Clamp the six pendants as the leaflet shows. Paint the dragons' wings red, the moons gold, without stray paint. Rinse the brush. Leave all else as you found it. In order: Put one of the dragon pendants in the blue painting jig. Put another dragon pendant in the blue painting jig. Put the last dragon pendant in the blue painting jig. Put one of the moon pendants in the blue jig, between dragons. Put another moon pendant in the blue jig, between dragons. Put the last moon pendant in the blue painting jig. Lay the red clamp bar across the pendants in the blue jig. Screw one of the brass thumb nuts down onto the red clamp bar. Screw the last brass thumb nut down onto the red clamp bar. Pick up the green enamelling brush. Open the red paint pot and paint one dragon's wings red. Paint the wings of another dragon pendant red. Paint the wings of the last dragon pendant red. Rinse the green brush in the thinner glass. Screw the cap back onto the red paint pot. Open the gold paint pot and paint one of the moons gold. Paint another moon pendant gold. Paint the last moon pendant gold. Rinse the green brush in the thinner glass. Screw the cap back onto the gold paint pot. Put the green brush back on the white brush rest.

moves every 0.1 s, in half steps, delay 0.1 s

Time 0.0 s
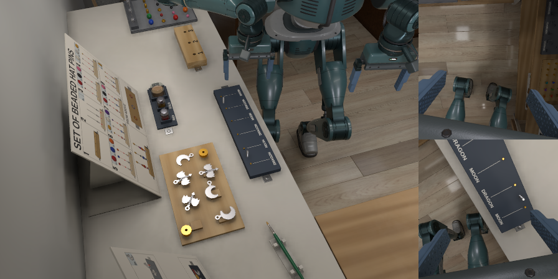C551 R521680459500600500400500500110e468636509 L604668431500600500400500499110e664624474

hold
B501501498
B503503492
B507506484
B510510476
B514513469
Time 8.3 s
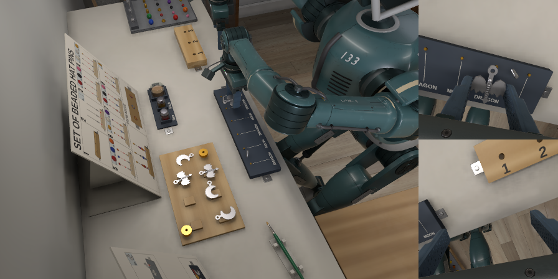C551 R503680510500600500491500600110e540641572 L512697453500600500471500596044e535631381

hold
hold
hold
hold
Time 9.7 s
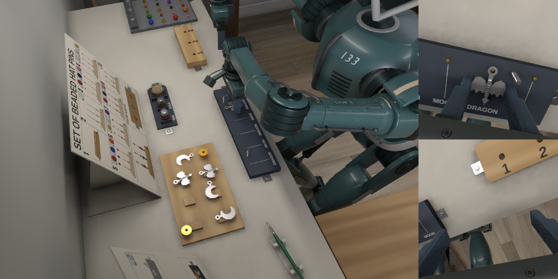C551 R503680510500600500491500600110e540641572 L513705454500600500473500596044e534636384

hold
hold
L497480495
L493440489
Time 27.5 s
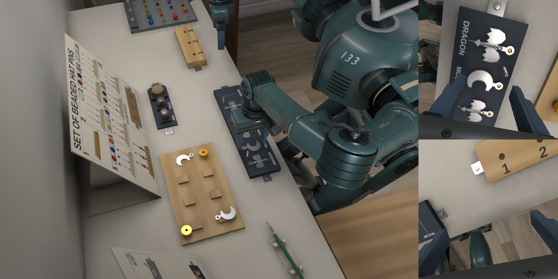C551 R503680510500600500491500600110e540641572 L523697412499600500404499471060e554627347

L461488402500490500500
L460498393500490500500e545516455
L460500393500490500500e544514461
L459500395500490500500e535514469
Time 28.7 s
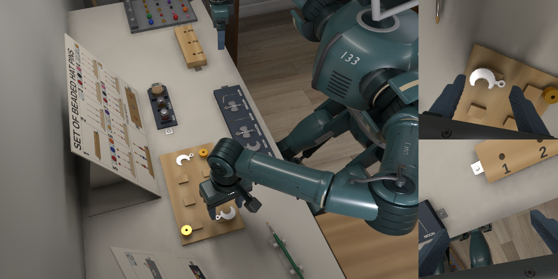C551 R503680510500600500491500600110e540641572 L504699361500600500410500456060e571635330

hold
L499524502500498500500
L499544502
L501536503500498500500
L499512502
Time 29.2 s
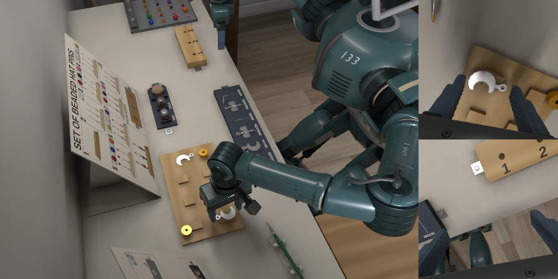C551 R503680510500600500491500600110e540641572 L504704361500600500410500456060e570637330

hold
hold
L500500500500500500491
hold
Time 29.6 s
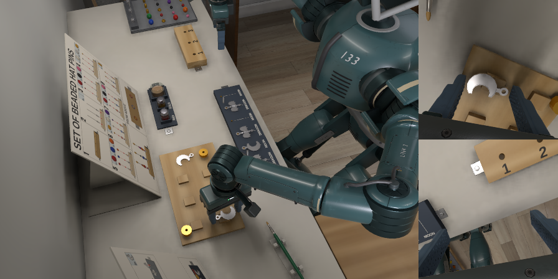C551 R503680510500600500491500600110e540641572 L503706361500600500411500455060e570637330

hold
hold
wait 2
L503456511
L504420526e503462509
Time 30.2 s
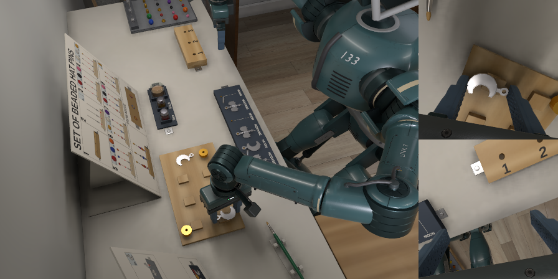C551 R503680510500600500491500600110e540641572 L504705361500600500411500455053e570637330

L510432562500504500500e490462518
L515474593501508498500e473476525
L519496608501508498500e463482532
L517500612500508500500e459482537
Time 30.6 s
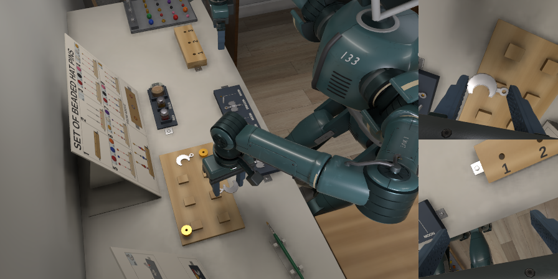C551 R503680510500600500491500600110e540641572 L506694376500600500409500458053e568631333

L519500615502508501500e455482545
L519500615502508501500
L517500612500508500500
L518500610500508500500
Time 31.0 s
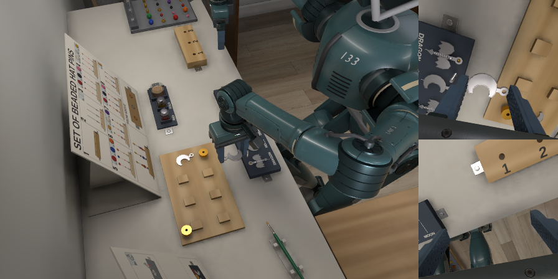C551 R503680510500600500491500600110e540641571 L510694400500600500407500464053e558627342

L519500613502508501500
L519500613502508501500
L517500612503508499500e456488581
L517504606501506498500
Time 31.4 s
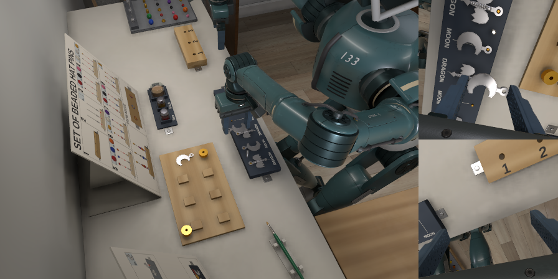C551 R503680510500600500491500600110e540641571 L513694424500600500405500469053e548625357

L514526582500504500500
L508546555502504501500
L504538526
hold
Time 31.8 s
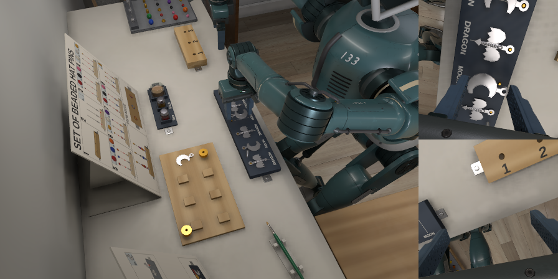C551 R503680510500600500491500600110e540641572 L516700440500600500404500472053e540626371

hold
hold
L498512499
L500522500
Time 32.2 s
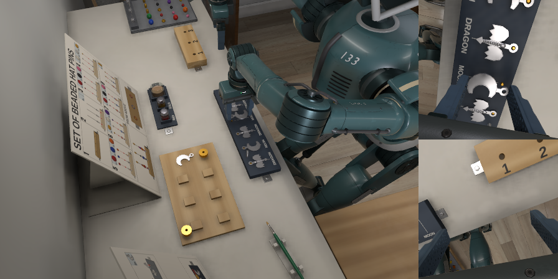C551 R503680510500600500491500600110e540641572 L516701440500600500404500472053e539626372

L500524500
L500518500
L500510500
hold
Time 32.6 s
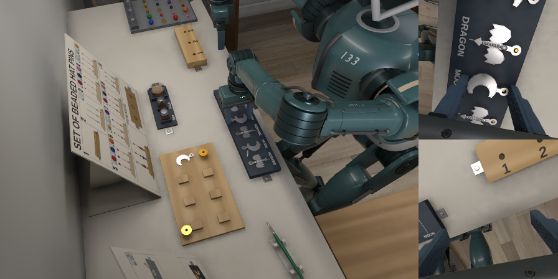C551 R503680510500600500491500600110e540641572 L516705440500600500404500472053e539629372

hold
L500500500500500500507
hold
hold
hold
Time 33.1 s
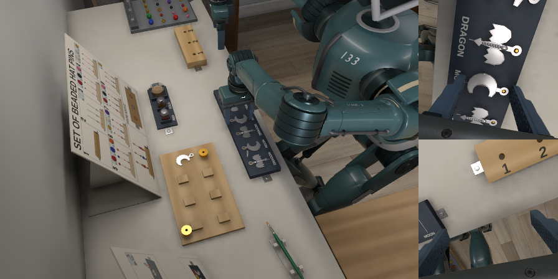C551 R503680510500600500491500600110e540641572 L516705440500600500404500472060e538629372

L501494498
L502460492500498500500
R500500494500506500496 L506426481500494500500
R492504466500540500500 L514432450500486500500
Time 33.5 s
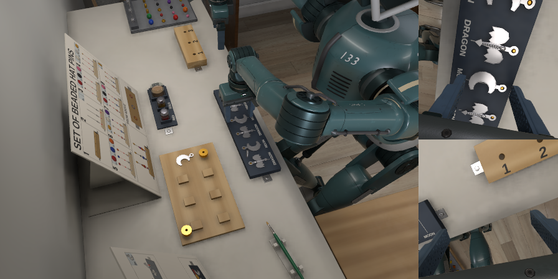C551 R503680510500600500491500600108e540641572 L516700439500600501404500471060e539627371

R483508434500578500496 L523458421500480500500e547468429
R478512416500596500500 L528476404500476500500
R481512414500598500496e443462440 L529482400498474499500
R480512416498600499500e449462436 L529484400498474499500
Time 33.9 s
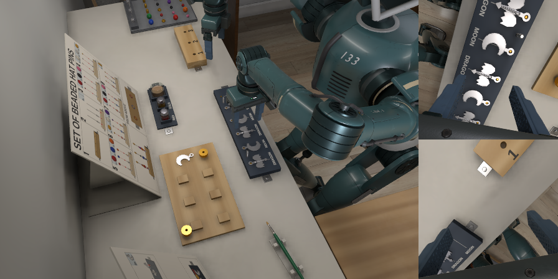C551 R499681496500600501544499590098e532637564 L521691423499600501410500457060e549621357

R479510414498600499495e451466435 L529484400500474500500
R479510414499600502500e453470429 L531484401500474500500
R480512416499598502496e457472424 L531484401498474499500
R480512416500600500500e461476423 L531484401499474497500
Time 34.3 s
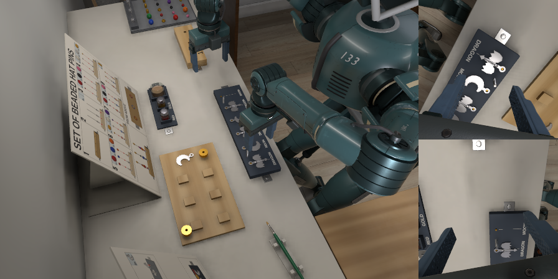C551 R495684478500600501593500537089e521629550 L528687402499600501419500441060e565621340

R480512416498600499496e466478420 L529484400499474497500
R479512414497600501500e471480418 L529484400498474499500
R478512416499598502496e476482417 L529484400498474499500
R480512416500598500500e479486414 L529484400498474499500
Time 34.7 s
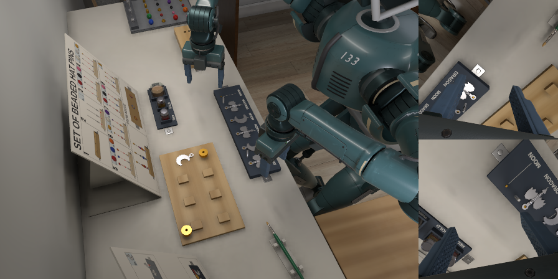C551 R490686460500600500594500466081e513624532 L534684381499600500432500426060e583625327

R478512416500600500496e486488412 L530484398498474499500
R479512414499600502500 L529482400498474499500
R478510416499600502496 L527484406500476500500
R480510416497598501500 L517490440500484500500
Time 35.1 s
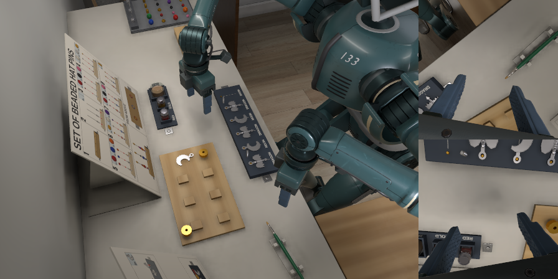C551 R486689441500600501548500412073e510622513 L541681360500600501447500415060e602635320

R480512416497598501495 L507496477
R478512416499598502500
R478512416500598500496
R479512414500600500500
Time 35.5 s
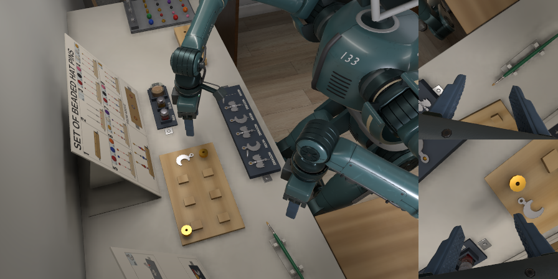C551 R481691423500600500477500403064e510623493 L543680355500600501451500413060e607639319

R479516418499596502500
R483532432499578502500
R488546452497556501500
R493534475497530501500
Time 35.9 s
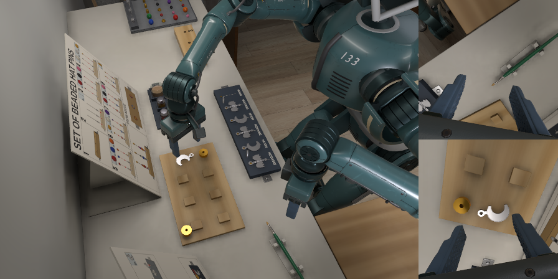C551 R477697408500600501424501435064e514630473 L543680355500600500451500413060e607638319

R496512492499510502497
R500500500500500500497
R499500502500500500500
hold
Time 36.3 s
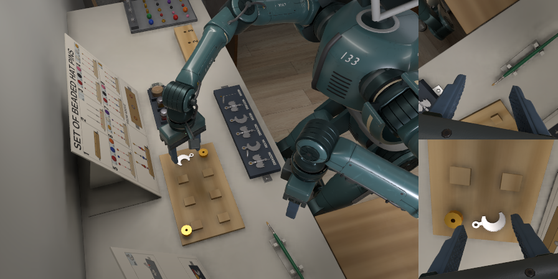C551 R477700406500600500419500441061e515634469 L543680355500600500451500413060e607638319

hold
R500500500
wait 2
R495512509
R490526518
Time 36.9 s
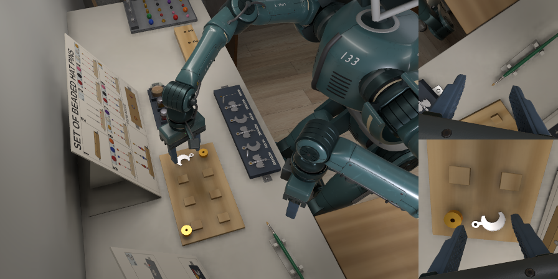C551 R477700406500600500419500442061e515634469 L543680355500600500451500413060e607638319

R491538516
R498542506
R502528501
R500510500
